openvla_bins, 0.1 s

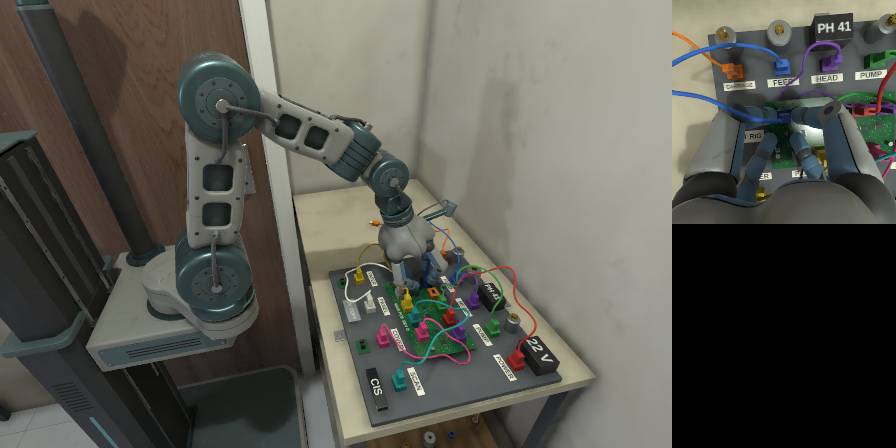R 178 108 738, 37 75 55, -57 65 -51, 32, tips 0 -26 158, 26 0 158, 0 25 157, -27 0 158. Base. Camera 562, -5 -83 -56

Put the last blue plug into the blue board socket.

122 122 123 128 128 128 71 128 128 128 127 128 128 128 128 128 128 128 128 128 128 128
